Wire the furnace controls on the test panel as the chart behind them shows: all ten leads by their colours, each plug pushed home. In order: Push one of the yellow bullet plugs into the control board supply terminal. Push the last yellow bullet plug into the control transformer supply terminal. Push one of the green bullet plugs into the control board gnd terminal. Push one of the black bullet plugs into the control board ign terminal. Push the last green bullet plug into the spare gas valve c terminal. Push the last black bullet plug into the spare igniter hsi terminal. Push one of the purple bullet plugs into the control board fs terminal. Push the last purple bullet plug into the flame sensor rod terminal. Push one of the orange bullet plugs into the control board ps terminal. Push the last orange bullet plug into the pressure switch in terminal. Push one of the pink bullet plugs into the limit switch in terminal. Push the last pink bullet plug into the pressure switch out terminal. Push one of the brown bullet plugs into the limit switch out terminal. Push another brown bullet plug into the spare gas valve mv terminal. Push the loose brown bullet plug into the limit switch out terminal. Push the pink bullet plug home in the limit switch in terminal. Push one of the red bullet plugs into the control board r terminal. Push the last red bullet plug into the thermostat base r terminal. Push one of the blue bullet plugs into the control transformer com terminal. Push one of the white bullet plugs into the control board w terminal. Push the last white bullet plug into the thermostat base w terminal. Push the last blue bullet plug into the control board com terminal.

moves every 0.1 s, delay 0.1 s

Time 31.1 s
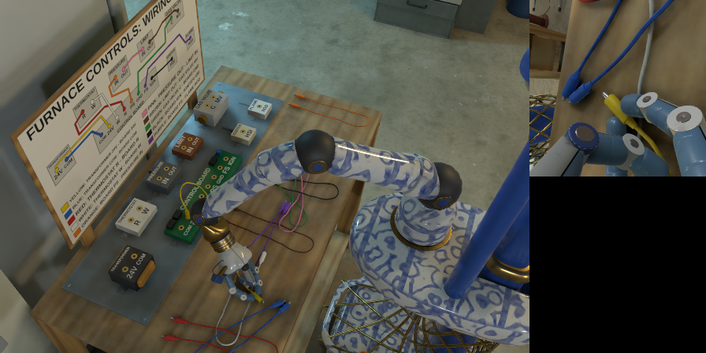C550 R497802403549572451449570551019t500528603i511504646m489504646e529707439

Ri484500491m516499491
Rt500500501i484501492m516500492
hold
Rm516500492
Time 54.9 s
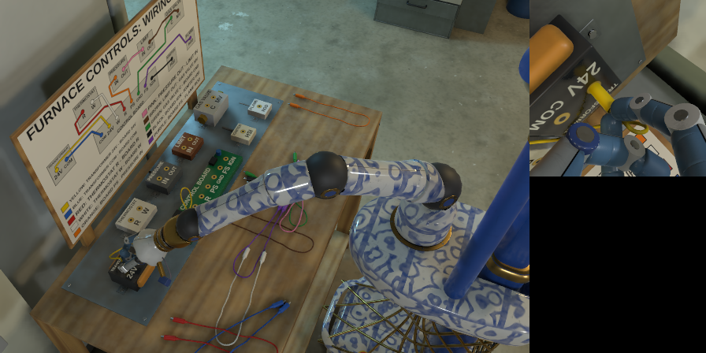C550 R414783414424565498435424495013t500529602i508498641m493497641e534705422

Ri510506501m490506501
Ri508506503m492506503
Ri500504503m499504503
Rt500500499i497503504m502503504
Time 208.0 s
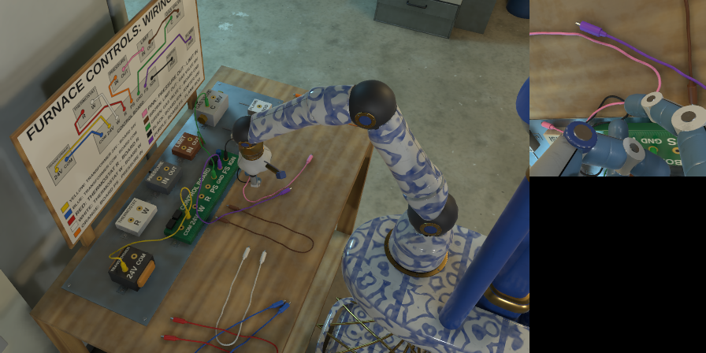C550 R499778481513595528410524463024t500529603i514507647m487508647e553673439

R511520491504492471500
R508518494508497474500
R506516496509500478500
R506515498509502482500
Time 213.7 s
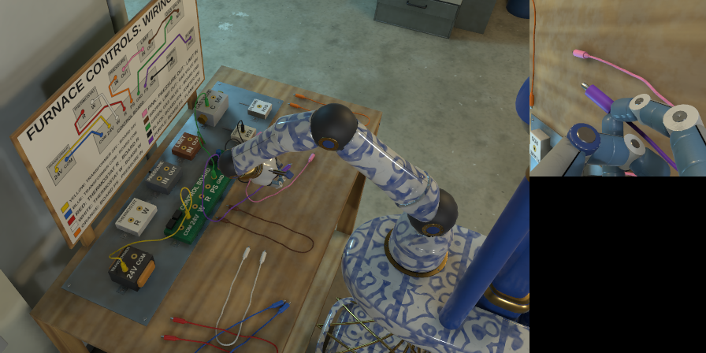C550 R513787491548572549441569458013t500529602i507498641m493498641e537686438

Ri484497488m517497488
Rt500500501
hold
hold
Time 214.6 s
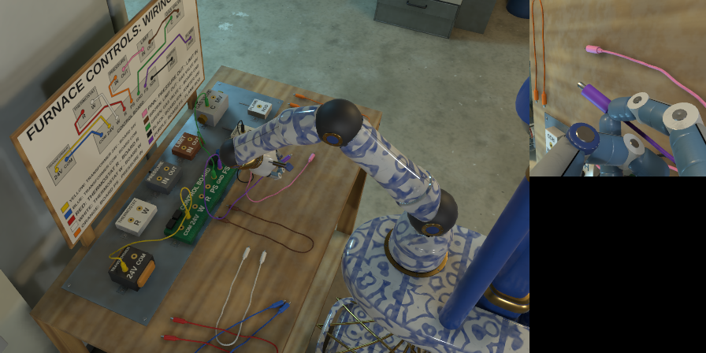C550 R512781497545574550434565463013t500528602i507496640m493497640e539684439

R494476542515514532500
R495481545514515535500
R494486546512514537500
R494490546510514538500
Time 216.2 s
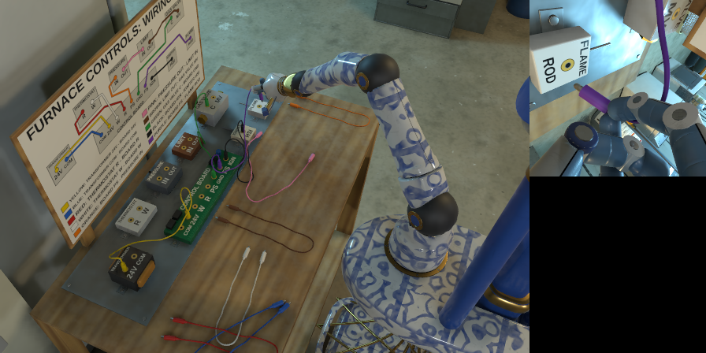C550 R497778572448561560461421546013t500528602i507496640m494496640e566688481

R498511504
R499504500500500500500
hold
hold
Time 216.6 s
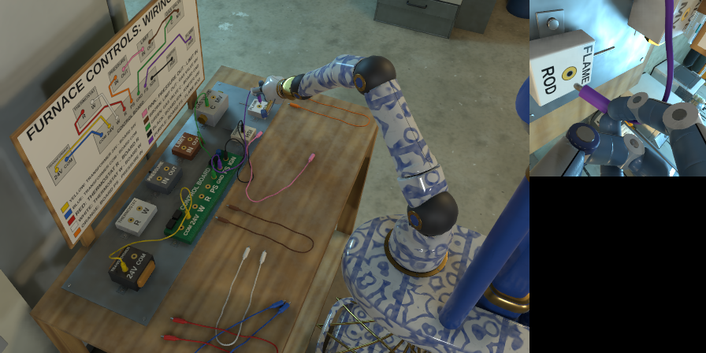C550 R496782574447560560462420546013t500528602i507496640m494496640e565692485

R498504503
R497508506499500501500
R496509507
R497508507
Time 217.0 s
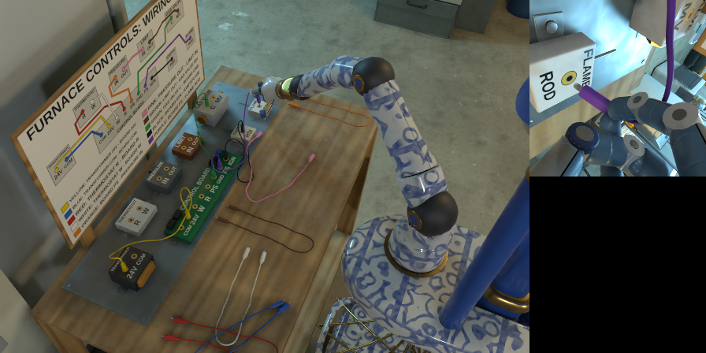C550 R495784575447560559462420547013t500528602i507496640m494496640e565694486

R499507504
R500506502
R501505501
R501505500
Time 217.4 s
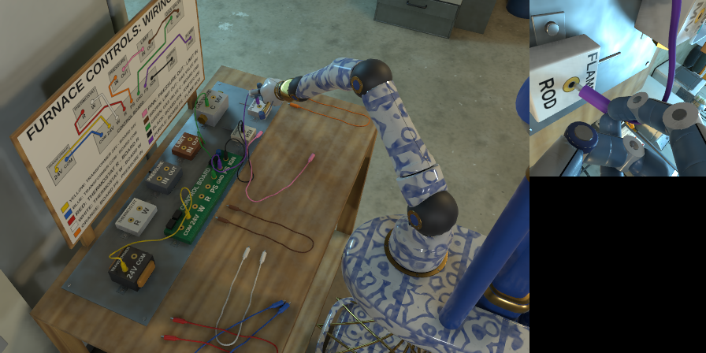C550 R494787577447560559462420547013t500528602i507496640m494496640e565697489

R501505500
R500505499
R502504497
R505504495
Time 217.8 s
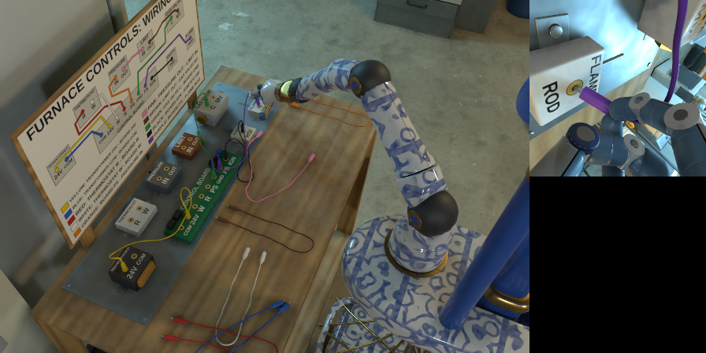C550 R494788577446560560462420547013t500528602i508498640m494498640e564698489

R506503494
R506504493
R505508494
R505513495
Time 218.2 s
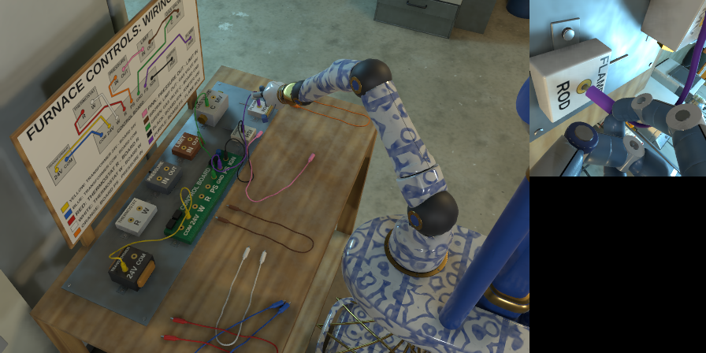C550 R496788574446559560463420546012t500528602i508500641m494500641e564696488

R504514495
R503513494m516492488
R501509498t500500499i483491487m516491488
R500507500
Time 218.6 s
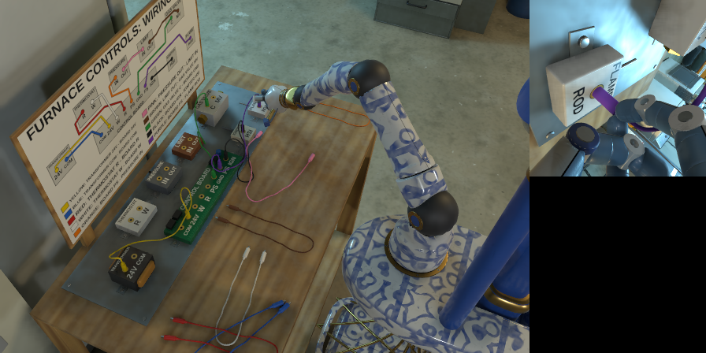C550 R498790573446559560463419546013t500528602i508503642m494503641e563696487

R499504502
R498500502
R498497501
R499496501
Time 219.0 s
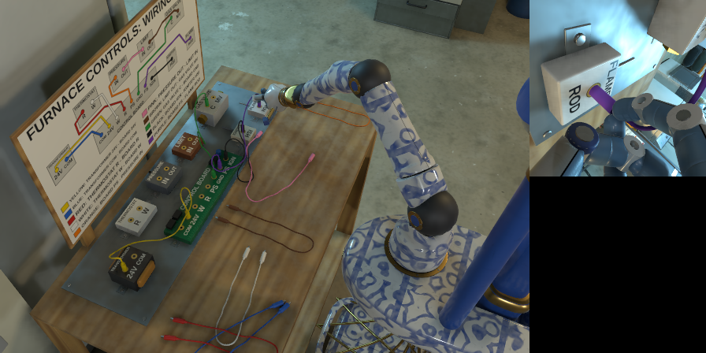C550 R497790574446560560463420546012t500528601i508499641m494499640e563696487

R499496500
hold
hold
hold
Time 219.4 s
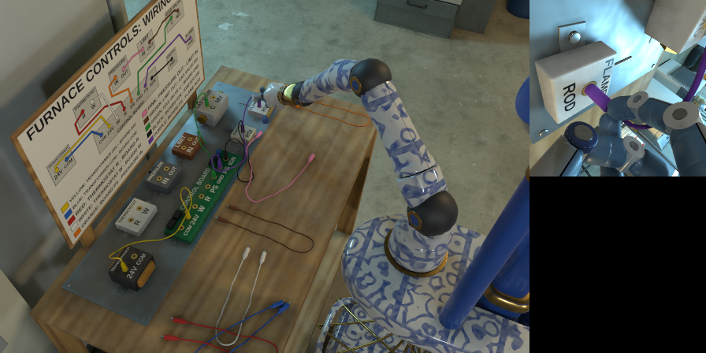C550 R497789574447560560462420547014t500528601i508495640m494496640e564696487

Ri505504503m494504503
Rt500500499i514508504m486508504
hold
R501500500t500500501i514509505m485509505
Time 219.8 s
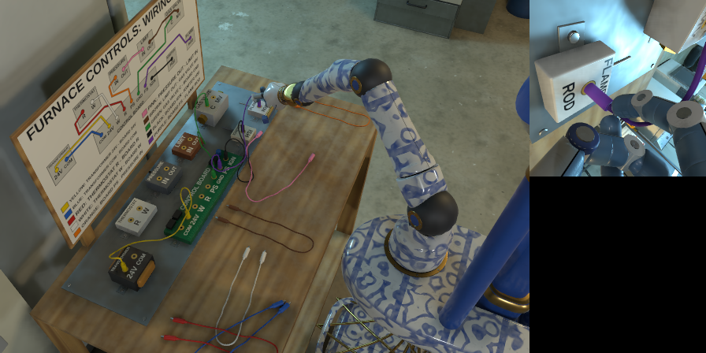C550 R497788574447560560462420547020t500528601i514499642m488500642e564696487

Rt500500501i501506503m498505503
Ri495504503m504503503
Rt500500501i493502501m507501501
Ri494501501m505501501
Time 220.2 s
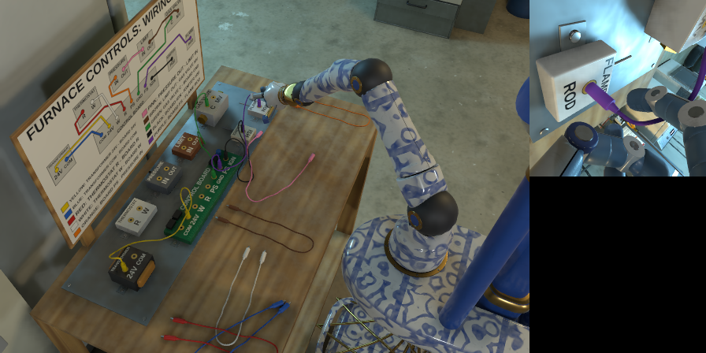C550 R497788574447560559462420547028t500528601i518507646m482507646e564696487

Rm503501500
hold
hold
R505494495
R511488489
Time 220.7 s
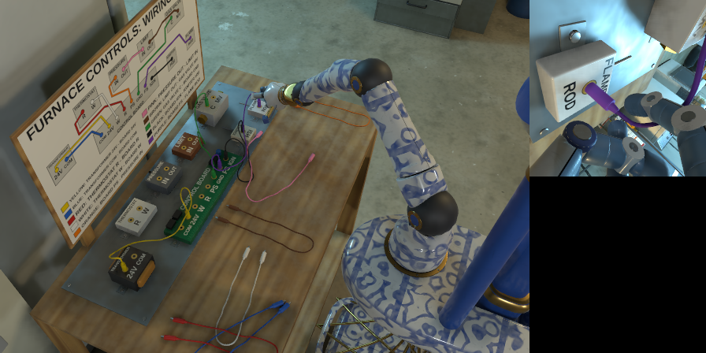C550 R497788574447560559462420547024t500528602i514507647m486508647e564696487

R518479485502497498500
R523475485505493494500
R523477490511484487500
R520482497517475480500
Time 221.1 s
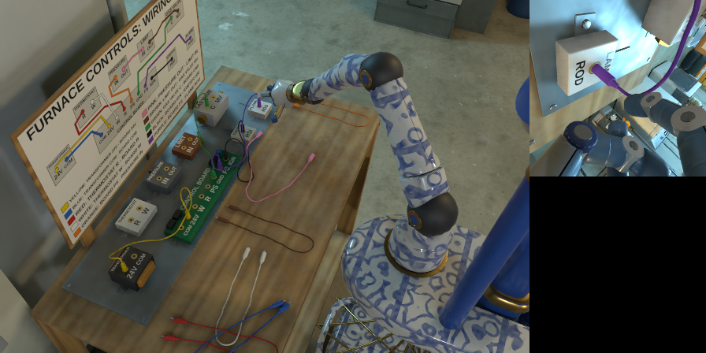C550 R504781568446560559457420542024t500528602i513507647m486508646e569687482

R519487503520471477500e520492500
R519491506521470476500e516495502
R519495507522470477500e513498504
R519498507522470478500
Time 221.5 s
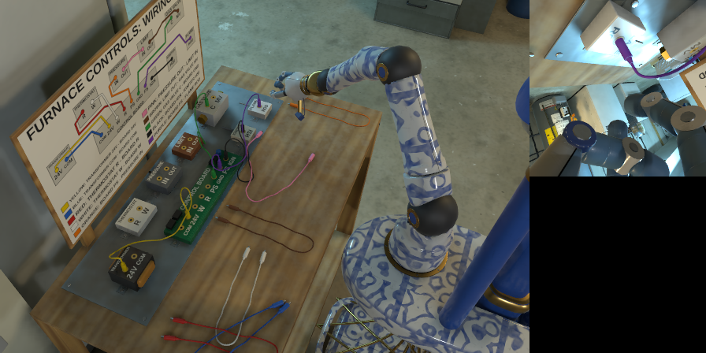C550 R512775568443561555425434496024t500528602i513507647m486508646e577682481

R520500506522470479500
R520500506523470479500
R520501506523470480500
R519502506523470480500
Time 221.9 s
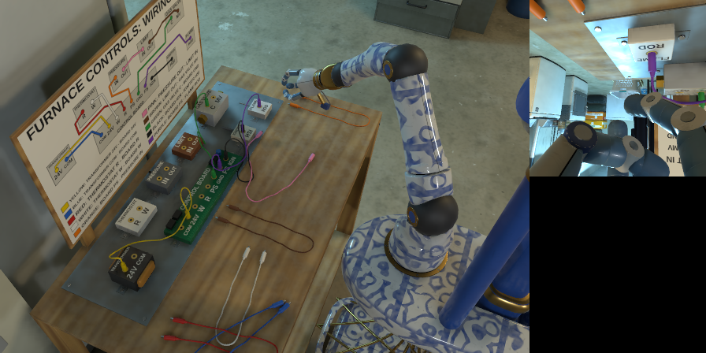C550 R521774571440562550423470444024t500528602i513507647m486508646e581682482

R520503506524469481500
R520504505525469482500
R519505506525469482500
R518507506525469482500
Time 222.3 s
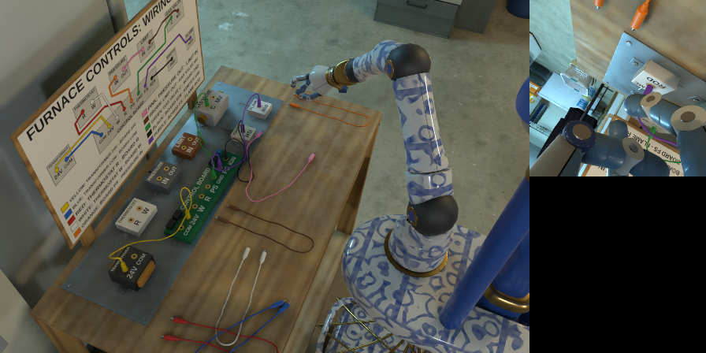C550 R529776573436563544455515412024t500528602i513507647m486508646e583684485

R516510506525469483500
R515512506526470484500
R513514506526469485500
R511515506526469485500
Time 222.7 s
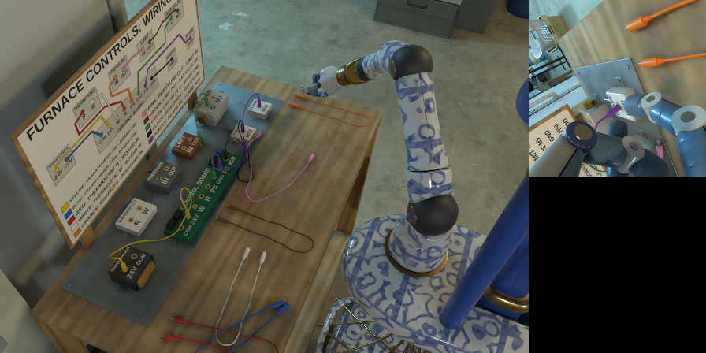C550 R536780576434564539505555417024t500528602i513507647m486508646e586688489

R509515506525472487500e511515513
R506516505522475489500e511515512
R504517505519478491500
R503519505515482493500
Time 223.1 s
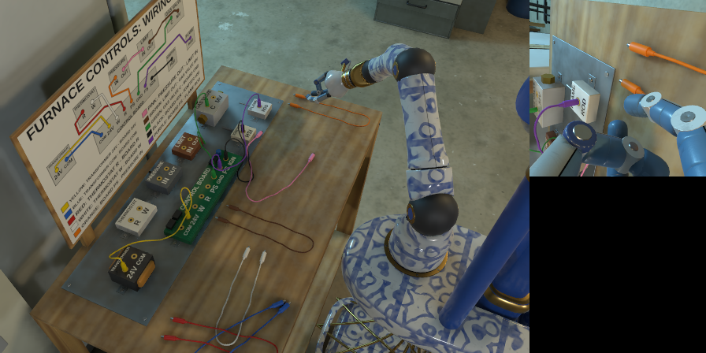C550 R540786578431564533546575452024t500528602i513507647m486508646e590694495

R502518504509490496500
R501515503505496498500
R500509501
hold
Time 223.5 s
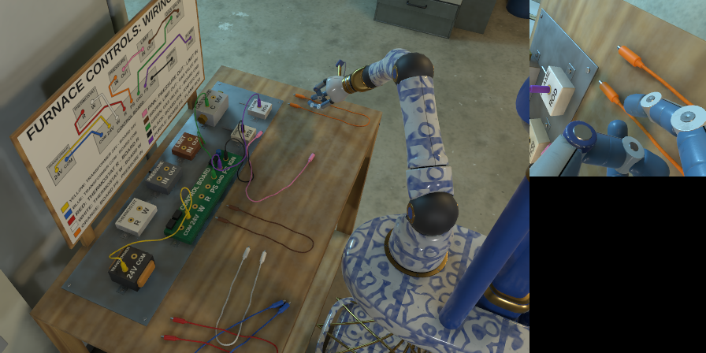C550 R541794580430564531559577473024t500528602i513507647m486508646e592701499

hold
hold
R491502500
R483506499
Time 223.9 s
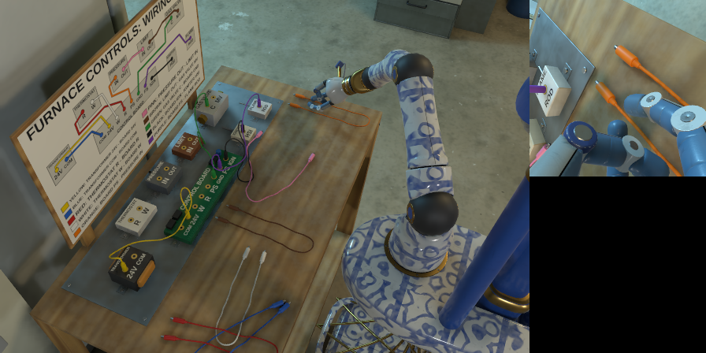C550 R541795580430564532559577474024t500528602i513507647m486508646e592701499

R478512498
R478515498
R484515499
R492512499
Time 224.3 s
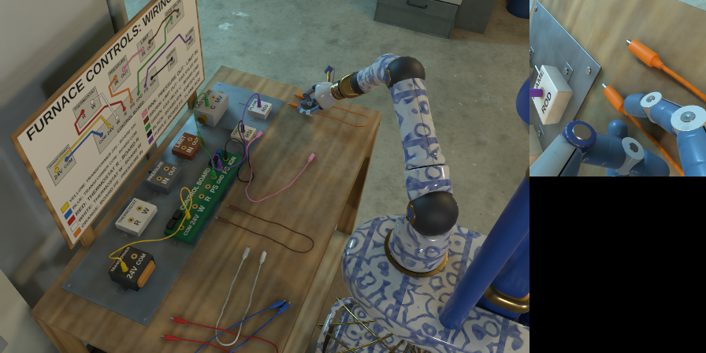C550 R531800579430564531558577474024t500528602i513507647m486508646e588705501

R498507499
Ri500504501m500503502
Ri500508501m499507503
Ri500512501m498510504
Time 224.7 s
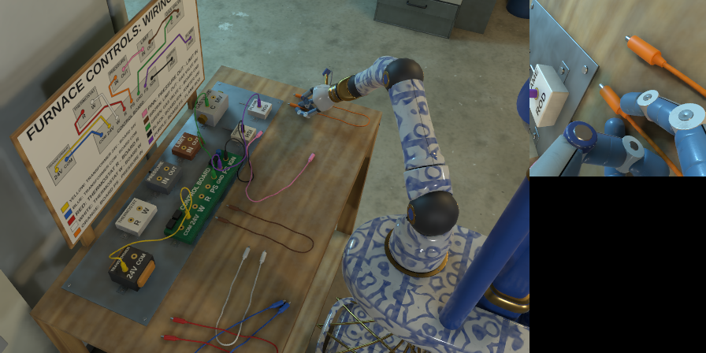C550 R531802579430564532558577474021t500528602i513504646m488504645e587706501

Ri489503498m510501499
Rt500500499i479495488m520493487
Rm519493487
Ri487497492m515497490
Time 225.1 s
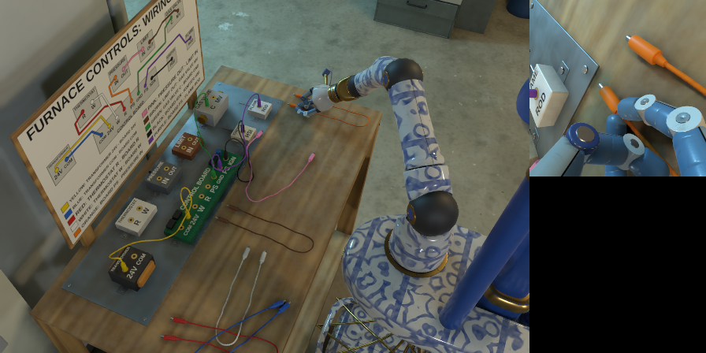C550 R531802579430564532558577474014t500528602i508503644m492502644e587706501

Ri487501494m515501492
hold
Rt500500501i488501495m514501493
hold
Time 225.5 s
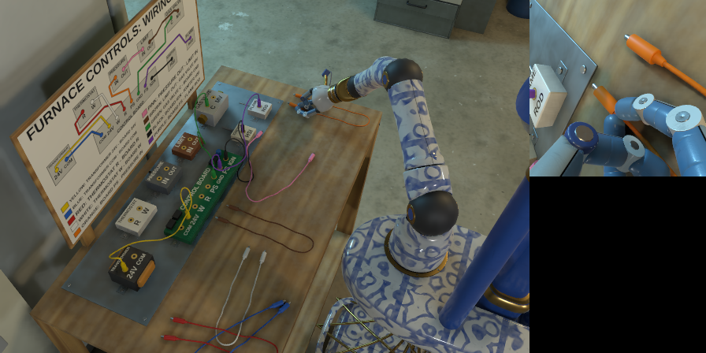C550 R530803579430564532558577474014t500528601i508502643m492501643e587707502

hold
hold
R500493500
R500484499
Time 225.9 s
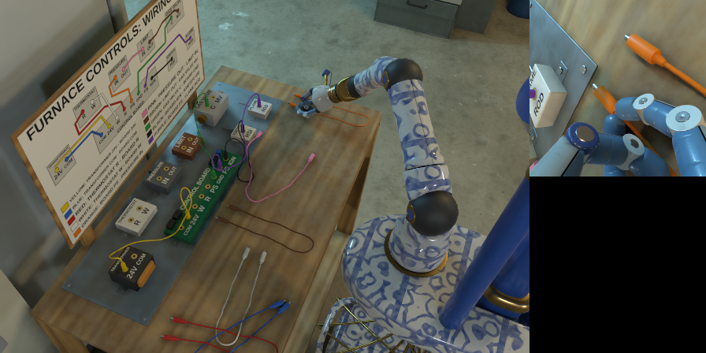C550 R530802579430564532558577473014t500528602i509502643m492501643e587707502

R498475494500501499500
R497470489500502497500
R496470484500502497500
R496475483500502498500
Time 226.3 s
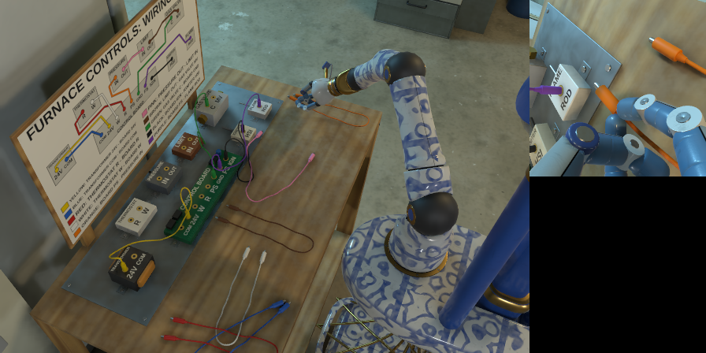C550 R530792576432566533560575473014t500528602i509503644m493502643e586698497

R497485489500501499500
R498495496500500499500
hold
R500500500
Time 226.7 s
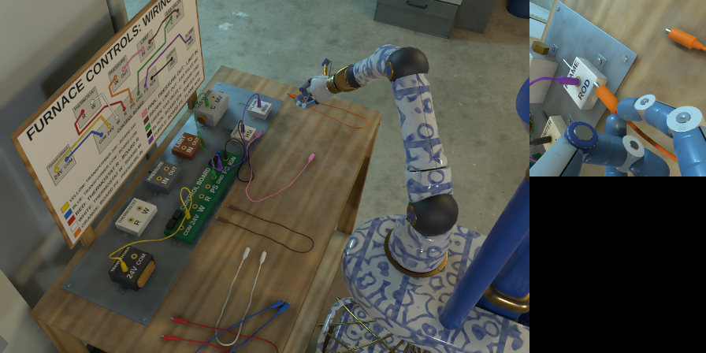C550 R529787572434567534561574472014t500528602i508503644m493502643e585691491

Ri489495494m510496493
Rt500500499i483492488m515493488
Rt500500498
Ri484495489m515496490
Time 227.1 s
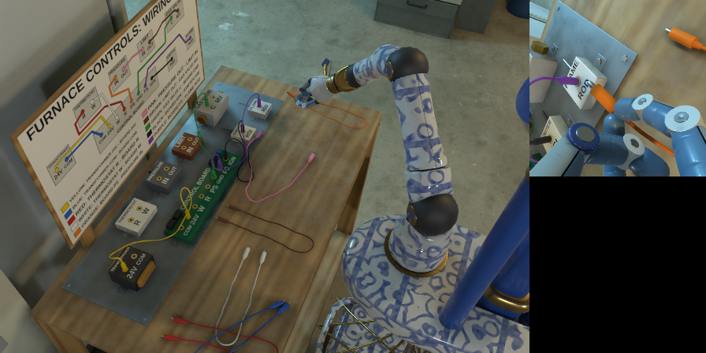C550 R529787572434567534561574472013t500528602i507500643m493499642e585691491

Ri486498492m516498491
Rt500500501i487500493
hold
hold
hold
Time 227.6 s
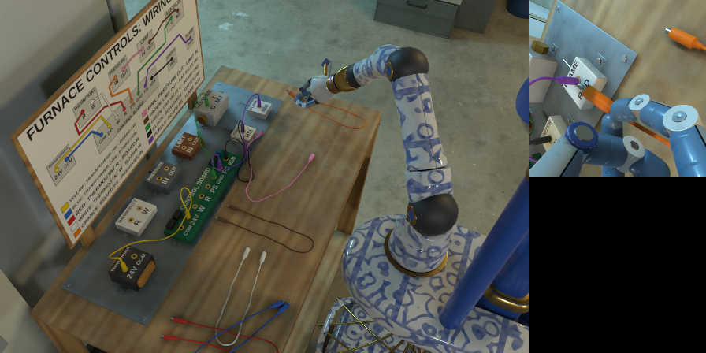C550 R529787572434567534561574472012t500528601i507499642m493498641e585691491

hold
R498490489499501501500
R495481477497503502500
R491474464493509504500
R489473455487515507500
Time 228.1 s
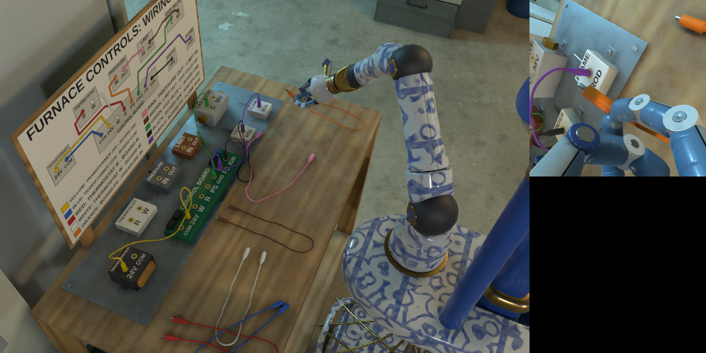C550 R527781566434566535558575467012t500528602i507499642m493498641e585686488

R487475447480522511500
R486478443476527515500
R485482441473530516500
R486486440472530517500
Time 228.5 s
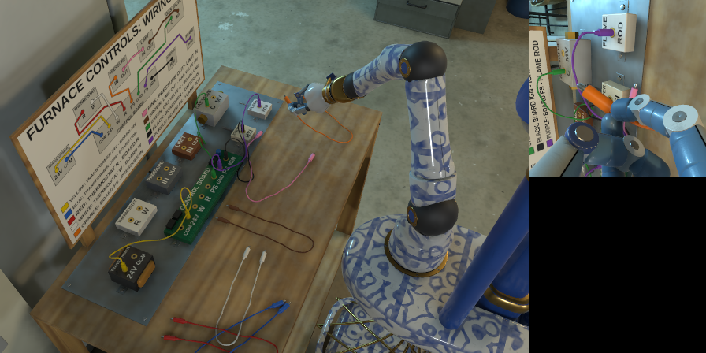C550 R522771543435565538527567431012t500528602i507499642m493498641e586672471

R485489439473530517500
R485491439473530518500
R485493439473530518500
R485494439473530518500
